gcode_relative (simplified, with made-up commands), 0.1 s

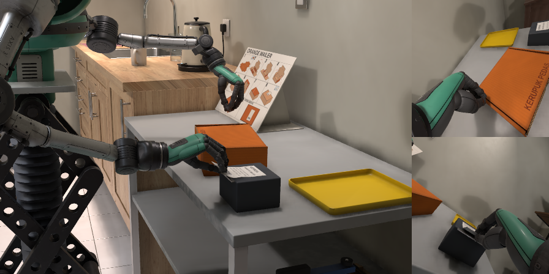R 365 -247 866, 75 -3 -66, 66 -1 75, 0, tips 15 42 124, 21 54 126, 4 54 125, -12 50 121, -28 50 109. L 564 189 905, -14 -15 -98, -73 68 0, 0, tips 15 -41 124, 21 -51 126, 5 -50 125, -13 -51 122, -27 -53 110. Base. Camera -42 -1318 1249, 32 91 -26, 94 -33 0

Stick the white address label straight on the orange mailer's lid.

T1 G91 G1 X2.2 Y-0.4 Z10.5 A-0.1 B1.6 C-0.2 S0.0
T1 M100 (ring) -0.1 1.4 -0.2
